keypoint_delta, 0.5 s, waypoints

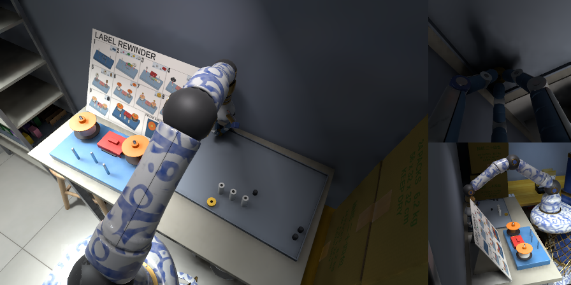R 47 725 617, 0 100 0, -100 0 4, 12, tips 0 -12 147, 10 8 148, -15 8 148. Camera 756, 3 79 61, 100 -4 0

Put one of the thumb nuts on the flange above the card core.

R501502499525500497475501499t500486499i513505499m491507498
